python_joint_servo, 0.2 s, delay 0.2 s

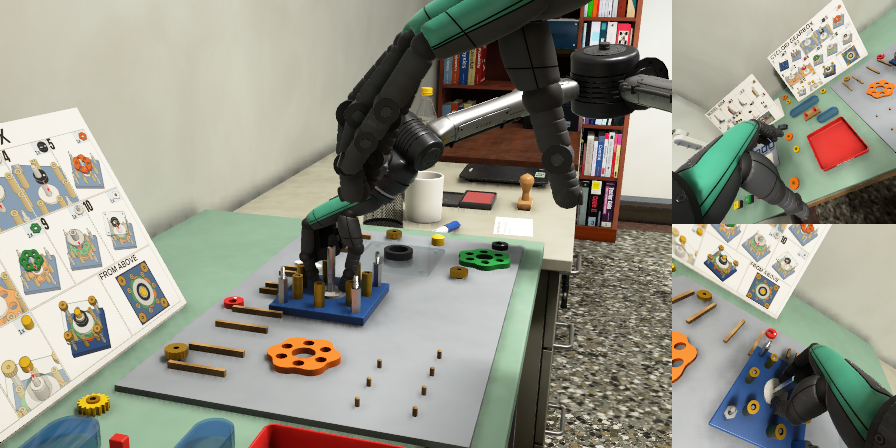R joints 117 59 -110 105 -118 53 -112, 622 -224 40, 1 13 -99, 99 -14 -1, 14, tips 15 25 124, 15 62 125, 7 45 63, -10 43 56, -22 42 51. L joints 116 82 -53 126 93 -100 43, 423 292 307, 0 0 -100, -100 0 0, 96, tips 15 12 123, 21 -106 124, 4 -106 125, -13 -107 122, -28 -104 102. Torso joints 130. Base. Camera 401 732 408, 21 -94 -28, -98 -22 1
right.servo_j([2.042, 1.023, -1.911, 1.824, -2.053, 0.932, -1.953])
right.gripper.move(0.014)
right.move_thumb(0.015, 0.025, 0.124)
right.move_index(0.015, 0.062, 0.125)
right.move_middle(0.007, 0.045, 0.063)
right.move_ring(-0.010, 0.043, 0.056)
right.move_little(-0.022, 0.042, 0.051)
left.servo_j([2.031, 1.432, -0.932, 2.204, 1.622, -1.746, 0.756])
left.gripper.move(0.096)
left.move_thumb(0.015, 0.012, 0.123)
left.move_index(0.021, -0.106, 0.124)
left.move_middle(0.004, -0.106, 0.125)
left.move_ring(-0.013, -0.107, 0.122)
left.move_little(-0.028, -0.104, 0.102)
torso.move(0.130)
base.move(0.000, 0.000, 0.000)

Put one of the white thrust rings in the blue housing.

right.servo_j([2.052, 1.025, -1.904, 1.826, -2.039, 0.944, -1.963])
right.move_thumb(0.016, 0.025, 0.124)
right.move_index(0.015, 0.069, 0.125)
right.move_middle(0.006, 0.043, 0.072)
right.move_ring(-0.010, 0.040, 0.063)
right.move_little(-0.021, 0.040, 0.059)
